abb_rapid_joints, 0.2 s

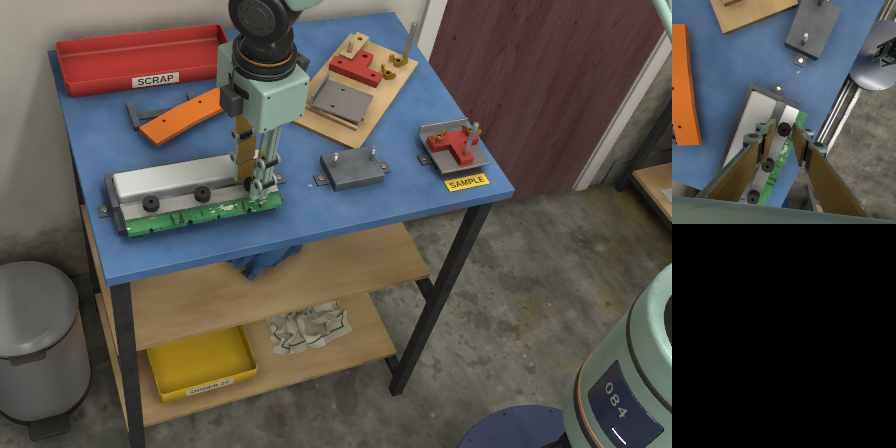R joints 43 40 104 0 35 122, 588 -521 951, 0 0 -100, -26 97 0, 34. Torso joints 154. Camera 911 261 1869, -35 -54 -76, -91 37 15
MoveAbsJ [43.0,40.4,104.4,-0.1,35.2,122.0], vmax, fine, tool0;
g_MoveTo 33.9;
Set_torso [154.3];

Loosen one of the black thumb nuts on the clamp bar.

MoveAbsJ [43.0,40.4,104.5,0.0,35.1,142.9], vmax, fine, tool0;
